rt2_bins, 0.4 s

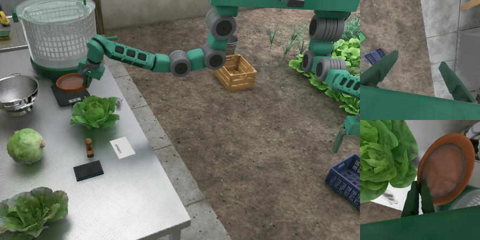R 107 -857 150, -3 -38 -92, -10 -92 38, 8. L 534 236 221, 0 0 -100, 0 -100 0, 104. Base. Camera 1423 -388 1040, -78 0 -63, -3 100 4

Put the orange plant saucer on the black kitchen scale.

0 69 94 102 129 127 109 254 128 128 128 128 128 128 0 128 128 128
